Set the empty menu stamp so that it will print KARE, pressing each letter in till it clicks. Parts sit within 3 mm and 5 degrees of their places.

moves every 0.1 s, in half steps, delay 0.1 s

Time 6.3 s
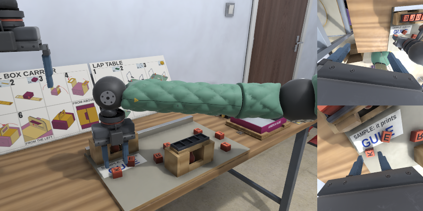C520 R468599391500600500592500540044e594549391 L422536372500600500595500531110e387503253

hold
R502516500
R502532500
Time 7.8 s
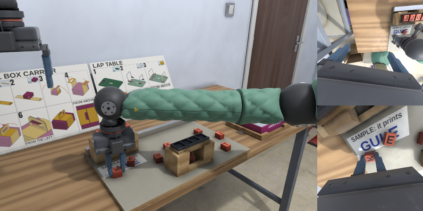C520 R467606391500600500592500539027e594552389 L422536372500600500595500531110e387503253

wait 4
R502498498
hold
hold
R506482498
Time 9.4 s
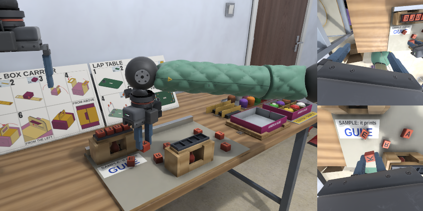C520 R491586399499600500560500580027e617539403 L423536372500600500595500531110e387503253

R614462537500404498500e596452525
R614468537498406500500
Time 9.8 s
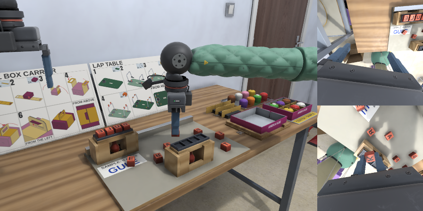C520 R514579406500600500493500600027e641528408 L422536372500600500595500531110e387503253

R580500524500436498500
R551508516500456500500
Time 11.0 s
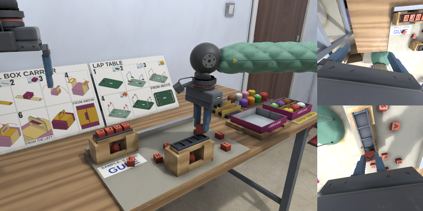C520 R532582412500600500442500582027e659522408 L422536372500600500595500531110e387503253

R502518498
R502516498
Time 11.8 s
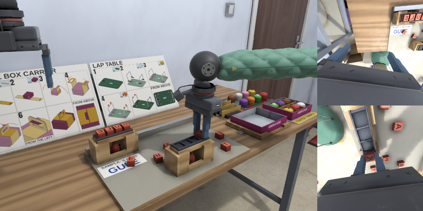C520 R532586412500600500442500582027e658525408 L422536372500600500595500531110e387503253

hold
R504516498
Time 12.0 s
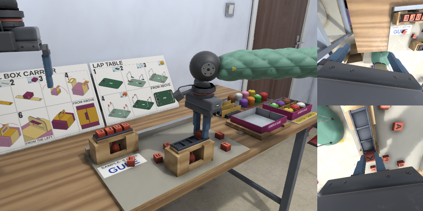C520 R532586412500600500442500582027e658525408 L422536372500600500595500531110e387503253

R504504498
R504502498
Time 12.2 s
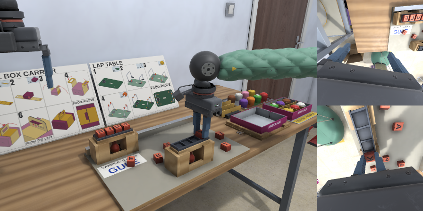C520 R532586412500600500442500582027e658525408 L422536372500600500595500531110e387503253

hold
hold
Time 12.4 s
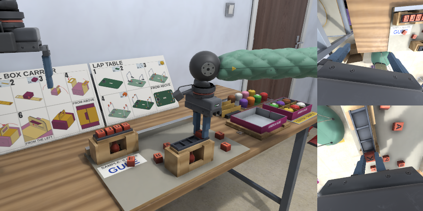C520 R532586412500600500442501582027e658525408 L422536373500600500595500531110e387503253

hold
R502502498500500500517
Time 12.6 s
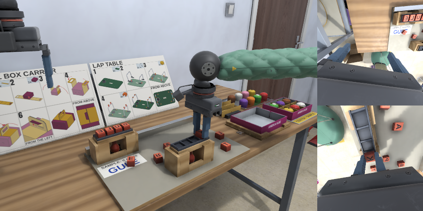C520 R532586412500600500442500582027e659525408 L422536372500600500595500531110e387503253

hold
hold
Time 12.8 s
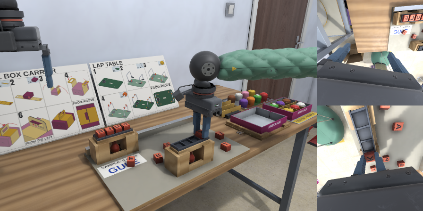C520 R532586412500600500442500582027e659524408 L422536372500600500595500531110e387503253

hold
hold
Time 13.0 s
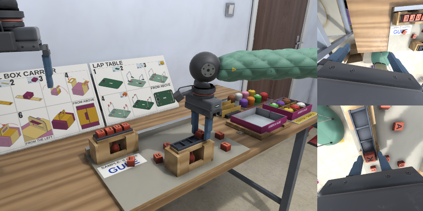C520 R532587412501600500442501582044e658525408 L422536372500600500595500531110e387503253

hold
R500476500
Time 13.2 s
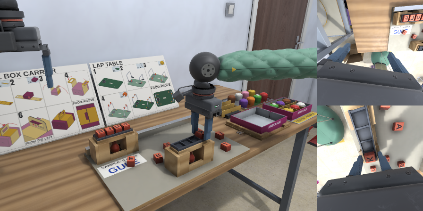C520 R532587412500600500442501582044e658525408 L422536372500600500595500531110e387503253

R492458503
R458452523500504500500
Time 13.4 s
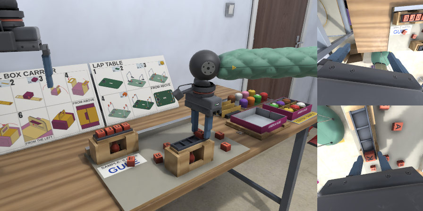C520 R532584413500600500442500582044e658524408 L422536372500600500595500531110e387503253

R425468542500508500500
R406514553500516500500
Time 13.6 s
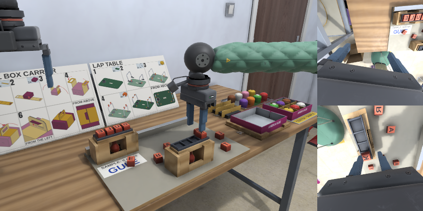C520 R526580416500600500444501583044e654522409 L422536372500600500595500531110e387503253

R406560551502520500500
R429582539502520500500
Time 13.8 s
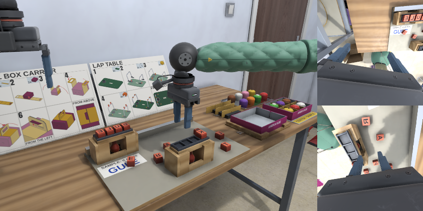C520 R516583422501600499449501586044e644522410 L422536372500600500595500531110e387503253

R456580527502518502500
R481558513502512502500
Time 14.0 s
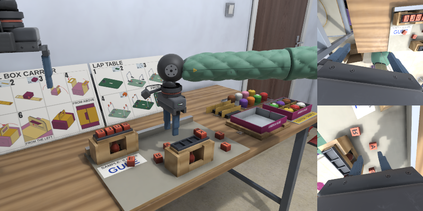C520 R508592426501600499456501590044e635526409 L422536373500600500595500531110e387503253

R496534502502508502500
R502516500
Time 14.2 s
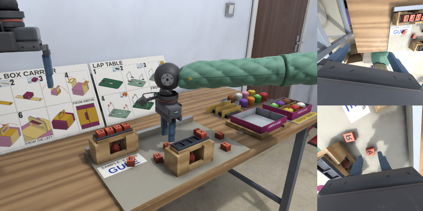C520 R506598427501600500459501591044e632529408 L422536373500600500595500531110e387503253

R502506500
R502500500500500500500
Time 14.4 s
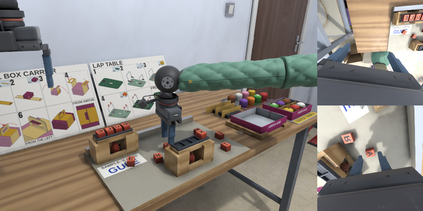C520 R506599427500600500460500592044e631531407 L423536372500600500595500531110e387503253

hold
hold
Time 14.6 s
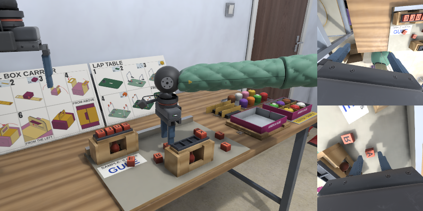C520 R506600427500600500460500592044e631531407 L422536372500600500595500531110e387503253

hold
R502514498
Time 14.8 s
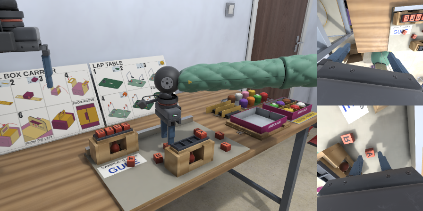C520 R506600427500600500460500592044e631531407 L422536372500600500595500531110e387503253

R502530498
R502532498
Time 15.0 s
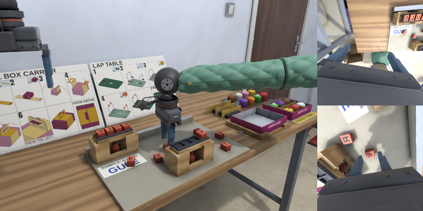C520 R506602427500600500460500592044e631531407 L422536372500600500595500531110e387503253

R502520498
R502510498
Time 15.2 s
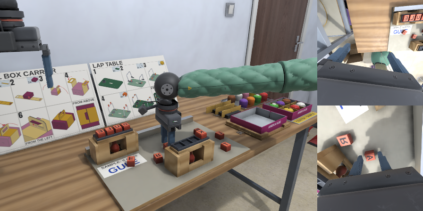C520 R506605427500600500460500592044e631533406 L422536372500600500595500531110e387503253

hold
hold
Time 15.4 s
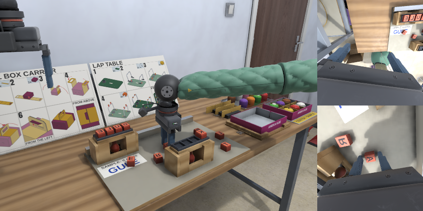C520 R506607427500600500460500592044e630534406 L422536372500600500595500531110e387503253

R502496498500500500460
R502496498500500500460
R502496498500498500460
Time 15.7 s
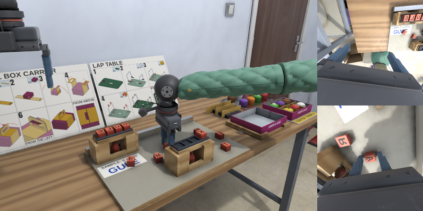C520 R506606427500600500460500592044e630534406 L422536372500600500595500531110e387503253

R502496498500498500473
hold
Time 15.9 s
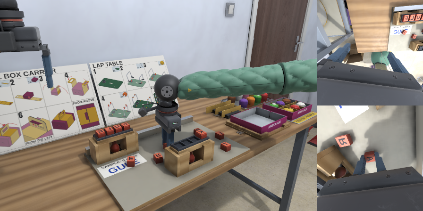C520 R506606427500600500460500592027e630534406 L422536372500600500595500531110e387503253

hold
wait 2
R504478498
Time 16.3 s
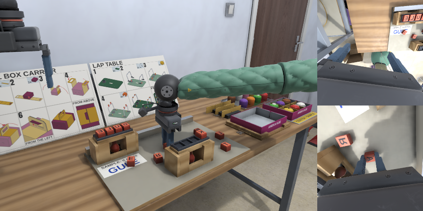C520 R506606427501600500460501591027e630533406 L422536372500600500595500531110e387503253

R506456494
R519424483500498502500
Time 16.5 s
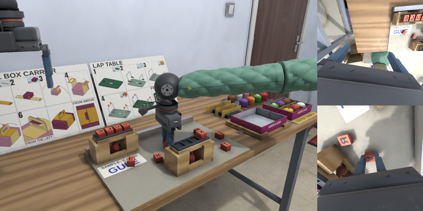C520 R507604427500600500460500591027e631533406 L422536372500600500595500531110e387503253

R534402468500494500500
R554396452500486500500
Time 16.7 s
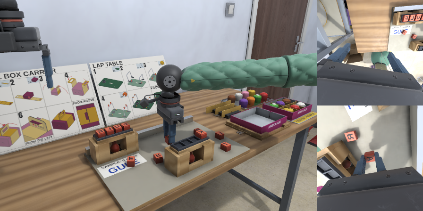C520 R509595425500600500459500591027e633530408 L422536372500600500595500531110e387503253

R569410435500480500500
R571440435498480500500
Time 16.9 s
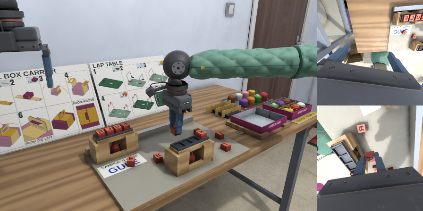C520 R515585419500600501453499588027e639525409 L422536372500600500595500531110e387503253

R562466443498482498500
R543490459498486498500
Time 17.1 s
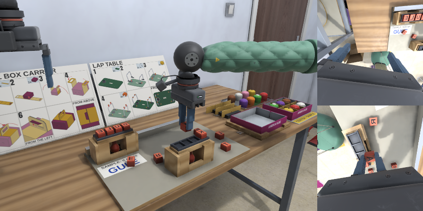C520 R522579412500600500447499585027e647522410 L422536372500600500595500531110e387503253

R522504476
R511508489500498500500
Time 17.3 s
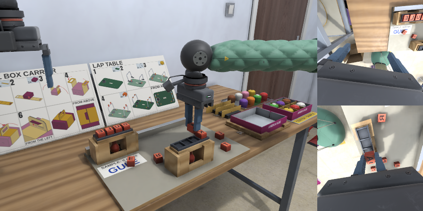C520 R526579409500600500443500582027e652521410 L422536372500600500595500531110e387503253

R506504496500498500500
R504500498
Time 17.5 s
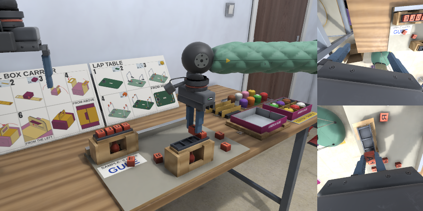C520 R526580408500600500443500582027e652522409 L422536372500600500595500531110e387503253

hold
hold
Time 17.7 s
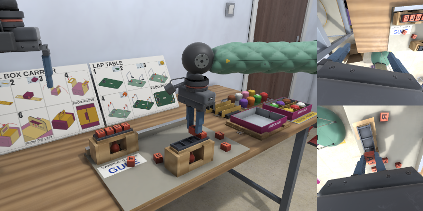C520 R526580408500600500442500582027e653522409 L422536372500600500595500531110e387503253

hold
R502508500
R502520500
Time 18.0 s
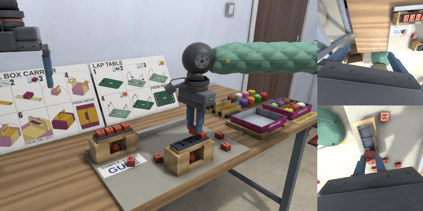C520 R526580408500600500442500582027e653522409 L422536372500600500595500531110e387503253

R502524498
R502518498
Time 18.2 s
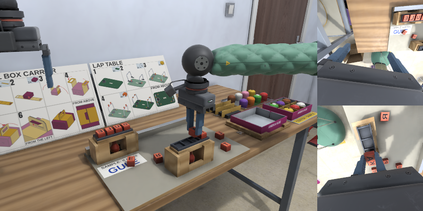C520 R526582408500600500442500582027e653523409 L422536372500600500595500531110e387503253

R502516498
R502516500
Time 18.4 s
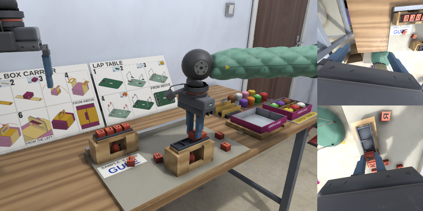C520 R526585408500600500442500582027e653524409 L422536372500600500595500531110e387503253

R502518498
R502520498
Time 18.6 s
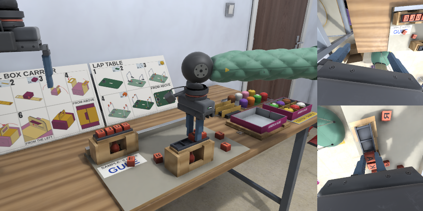C520 R526587408500600500442500582027e652525408 L422536372500600500595500531110e387503253

R502524498
R502528498
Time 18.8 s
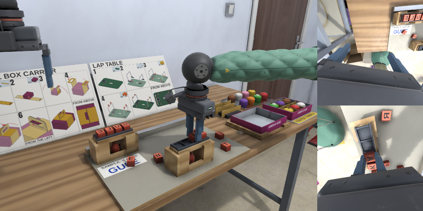C520 R526587408500600500442500582027e652525408 L422536372500600500595500531110e387503253

hold
R502526498
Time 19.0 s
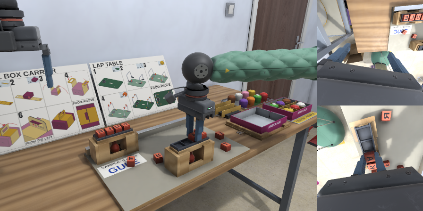C520 R526587408500600500442500582027e652525408 L423536372500600500595500531110e387503253

R502514498
R504504498
